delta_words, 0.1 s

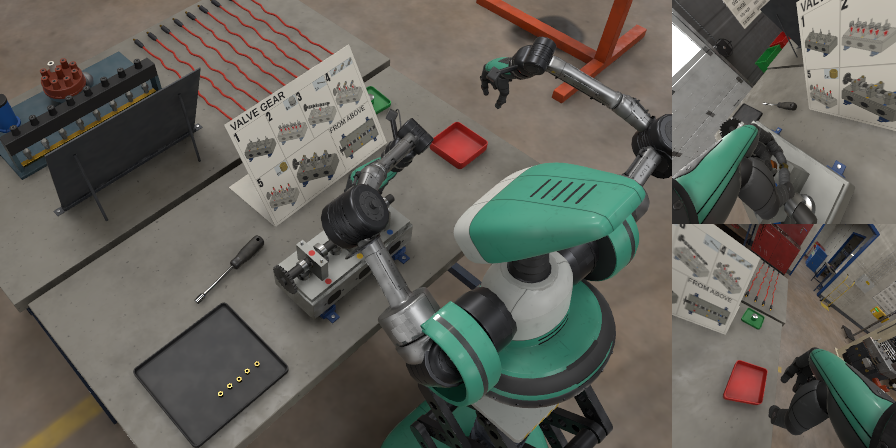R 364 1153 1265, 1 100 0, -43 1 90, 22, tips 15 21 124, 16 72 125, 6 44 74, -10 40 66, -21 39 60. L 46 1250 1028, -1 100 1, 96 0 26, 0, tips 17 -36 106, 19 -55 108, 7 -45 62, -10 -43 56, -22 -42 51. Base. Camera 1404, -1 80 61, 100 2 0

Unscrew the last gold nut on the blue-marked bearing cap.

R right 0 tipaway 0t500500500i500500500m500500500r500500500l500500500 L right 2 up 1 away 1 ccw 25 open 1t500501500m500500500r500501500l500500500 B500500500
